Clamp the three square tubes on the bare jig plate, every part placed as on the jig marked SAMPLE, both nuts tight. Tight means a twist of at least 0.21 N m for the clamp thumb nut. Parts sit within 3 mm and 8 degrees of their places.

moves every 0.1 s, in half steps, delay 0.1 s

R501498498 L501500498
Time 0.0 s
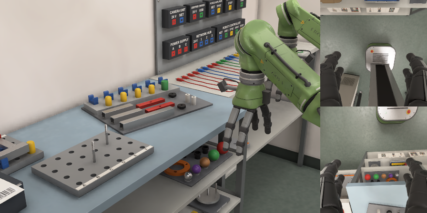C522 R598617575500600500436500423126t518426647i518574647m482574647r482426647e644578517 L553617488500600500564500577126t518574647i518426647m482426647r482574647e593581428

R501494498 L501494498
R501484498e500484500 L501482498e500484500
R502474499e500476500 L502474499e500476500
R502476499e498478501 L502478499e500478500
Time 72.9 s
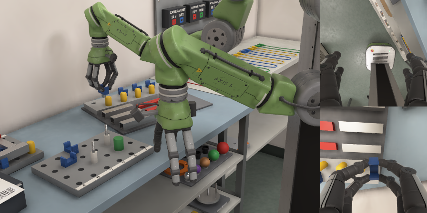C522 R445621597499600501427500432013t518486645i518515646m482516645r482487646e512585565 L505613452500600500473500596126t518574647i518426647m482426647r482574647e577576450

R505500381499490498500
R503500383499492498500
R503504381498492501500
R504510385498490501500
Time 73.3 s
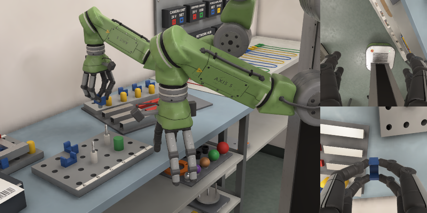C522 R445621572500600501432501427013t518486645i518515646m482516645r482487646e516587554 L505613452500600500473500596126t518574647i518426647m482426647r482574647e577576450

R504516391498490499500
R503522404498492499500
R503530420498494501500
R504536445
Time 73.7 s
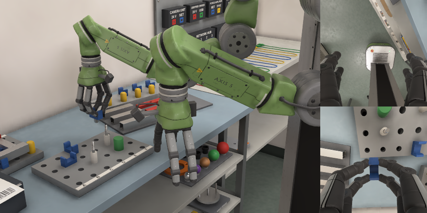C522 R445626550500600500437500423013t518486645i518515646m482516645r482487646e517592546 L505613452500600500473500596126t518574647i518426647m482426647r482574647e577576450

R504538470498498501500
R503530487
hold
hold
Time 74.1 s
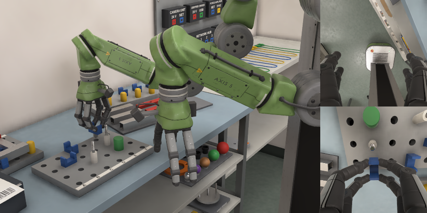C522 R445633544500600500437500422013t518486645i518515646m482516645r482487646e518596545 L505613452500600500473500596126t518574647i518426647m482426647r482574647e578576450

R502498501
hold
R502500501
R503502503501500502500
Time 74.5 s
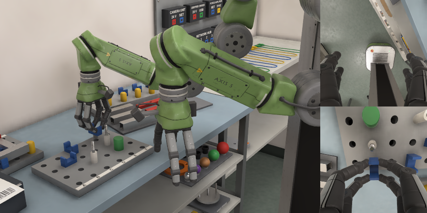C522 R445633544500600500438500422013t518486645i518515646m482516645r482487646e519596545 L505613452500600500473500596126t518574647i518426647m482426647r482574647e578576450

R505502503499500504500
R505502503499500502500
R502504501
R502508499
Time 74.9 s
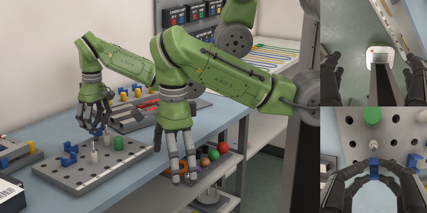C522 R446634545498600499438498422013t518486645i518515646m482516645r482487646e520597545 L505613452500600500473500596126t518574647i518426647m482426647r482574647e578576450

R502516499
R502524499
R502522499
hold
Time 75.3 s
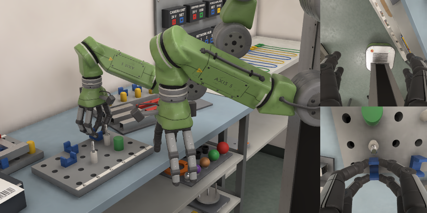C522 R446639545499600499438498422013t518486645i518515646m482516645r482487646e521598545 L505613452500600500473500596126t518574647i518426647m482426647r482574647e577576450

hold
hold
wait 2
R502500501
hold
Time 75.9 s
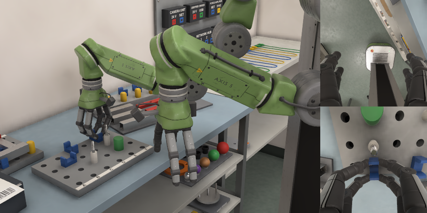C522 R446639545498600499438498422013t518486645i518515646m482516645r482487646e521599546 L505613452500600500473500596126t518574647i518426647m482426647r482574647e577576450

hold
Rt500523488i500465480m500466481r500533481
Rt500508497i500487495m500487495r500512495
Rt500499500i500500501m500500501r500500501
Rt500499500i500501500m500501500r500499500
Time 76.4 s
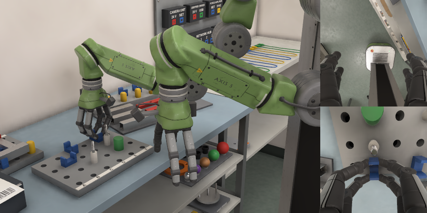C522 R446639545498600499438498422014t518486646i518516646m482516646r482486646e521598546 L505613452500600500473500596126t518574647i518426647m482426647r482574647e577576450

Rt500498500i500501500m500501500r500499500
Ri500501499m500501499r500498499
Rt500494500i500505500m500505500r500493500
Rt500494500i500506500m500506500r500492500
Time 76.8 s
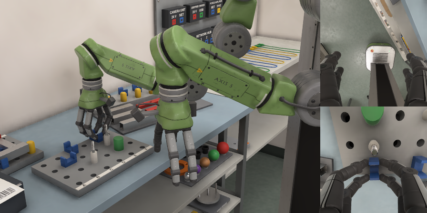C522 R446639545498600499438498422019t518483646i518519646m482519646r482483646e521599546 L505613452500600500473500596126t518574647i518426647m482426647r482574647e577576450

Ri500505500r500494500
Ri500502500m500502500r500497500
R502496499t500499501
R502484499
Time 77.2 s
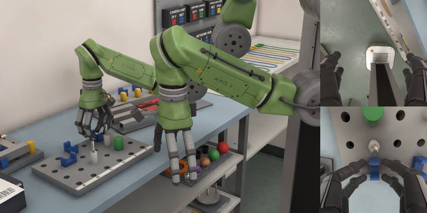C522 R446639545498600499438498422030t518478646i518524646m482524646r482477646e521599546 L505613452500600500473500596126t518574647i518426647m482426647r482574647e578576450

R503470503
R504462515500502500500
R507462533
R507470558500504500500
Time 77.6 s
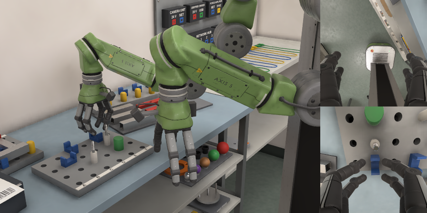C522 R446633547498600499437498422031t518477647i518524646m482524646r482477646e520596547 L505613452500600500473500596126t518574647i518426647m482426647r482574647e577576450

R511480580502506499500
R514490596501508498500
R515496608499508498500
R516498614500508500500
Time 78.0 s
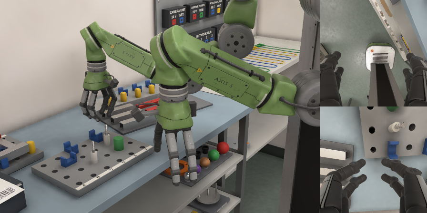C522 R448630565499600499433499425031t518477647i518524646m482524646r482477646e520594553 L505613452500600500473500596126t518574647i518426647m482426647r482574647e577576450

R515498616502508499500
R515498616502508499500
R517498616502508499500
R517498616502508499500
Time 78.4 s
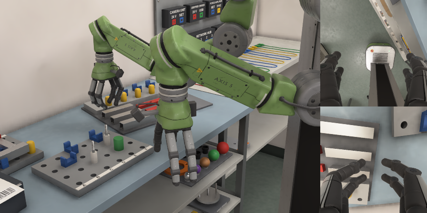C522 R451630591499600499429499429031t518477647i518524646m482524646r482477646e518592563 L505613452500600500473500596126t518574647i518426647m482426647r482574647e577576450

R517498616502508499500
R517498616504508501500
R516498614504508501500
R515496608502508499500
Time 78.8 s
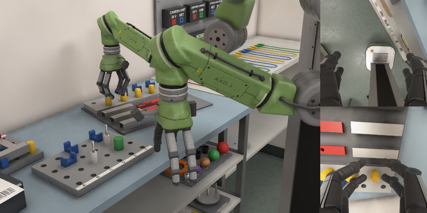C522 R455630616500600499425499434031t518477647i518524646m482524646r482477646e515588575 L505613452500600500473500596126t518574647i518426647m482426647r482574647e577576450

R513496602502508499500
R512498590502506501500
R512502574502506501500
R508508554
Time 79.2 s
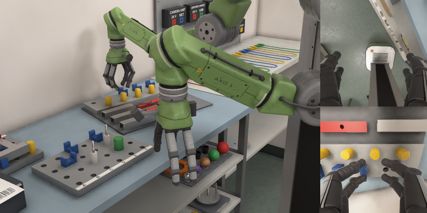C522 R458630637500600499422500438031t518477647i518524646m482524646r482477646e513582587 L505613452500600500473500596126t518574647i518426647m482426647r482574647e577576450

R505514534
R504512514
hold
hold
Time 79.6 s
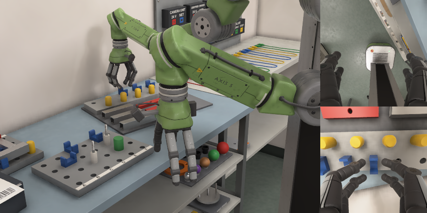C522 R459633644500600500421500438031t518477647i518524646m482524646r482477646e512581589 L505613452500600500473500596126t518574647i518426647m482426647r482574647e577576450

R501496498
hold
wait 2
R501496498
hold
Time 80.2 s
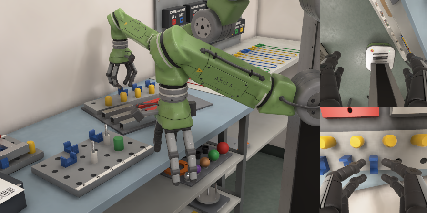C522 R459633644500600500421500438031t518477647i518524646m482524646r482477646e512581589 L505613452500600500473500596126t518574647i518426647m482426647r482574647e577576450

hold
hold
R504506499500502500500
R504516499
R502520499
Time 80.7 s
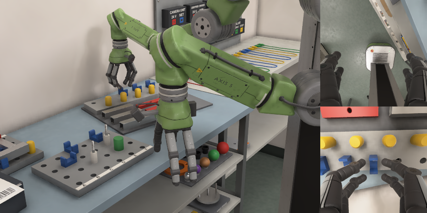C522 R459634643500600500421500439031t518477647i518524646m482524646r482477646e512581589 L505613452500600500473500596126t518574647i518426647m482426647r482574647e577576450

R502518499
R501514498
R503508497
R504504499
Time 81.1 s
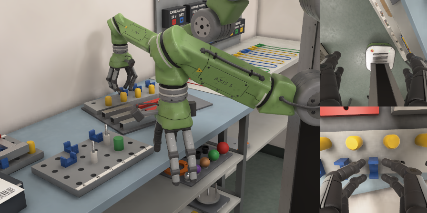C522 R458638643500600500421500439031t518477647i518524646m482524646r482477646e513582589 L505613452500600500473500596126t518574647i518426647m482426647r482574647e577576450

hold
hold
hold
Rt500505500i500496500m500496500r500504500
hold
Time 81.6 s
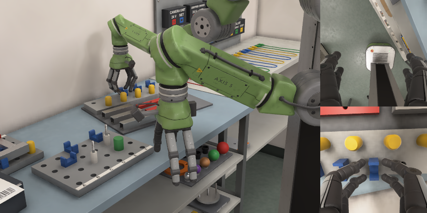C522 R459638644500600500421500439029t518478647i518523646m482523646r482477646e513582589 L505613452500600500473500596126t518574647i518426647m482426647r482574647e577576450

Rt500506500i500496500m500496500r500504500
Rt500506500i500496500m500496500r500504500
Rt500505500i500496500m500496500r500504500
Rt500506499i500496500m500496500r500504500
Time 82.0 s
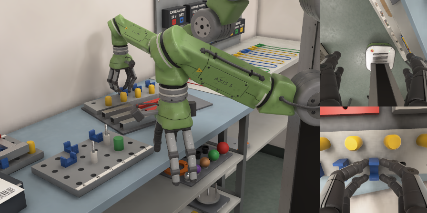C522 R459638644500600500421500439018t518485647i518519647m482519646r482482646e513582589 L505613452500600500473500596126t518574647i518426647m482426647r482574647e577576450

Rt500500499i500501500m500496500r500504500
Rm500501500r500504500
Rt500508497i500489496m500491497r500509497
Rt500521491i500471487m500473487r500526487
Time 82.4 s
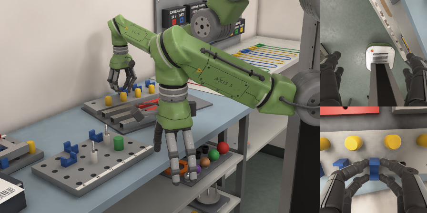C522 R459638644500600500421500439017t518486646i518519646m482518647r482485647e513582589 L505613452500600500473500596126t518574647i518426647m482426647r482574647e577576450

Rt500531483i500458475m500459474r500539474
Rt500532481i500456471m500457471r500542471
R501488498r500541472
R501474498
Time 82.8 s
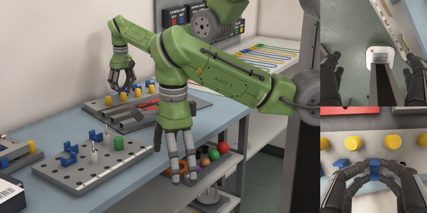C522 R459638644500600500421500439013t518488646i518517646m482516645r482487645e513582589 L505613452500600500473500596126t518574647i518426647m482426647r482574647e577576450

R501458496
R500446494500498500500t500531481r500540473
R495438481500492500500
R486432464500484500500
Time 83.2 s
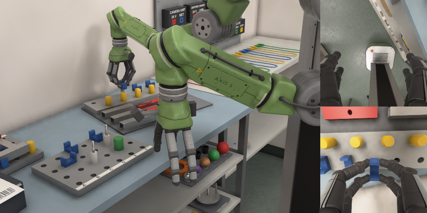C522 R458627642500600500422500437013t518488646i518517646m482516645r482487645e512580588 L505613452500600500473500596126t518574647i518426647m482426647r482574647e577576450

R477434444500474500500
R466442422498464499500
R462454405498456499500
R459464395499452498500
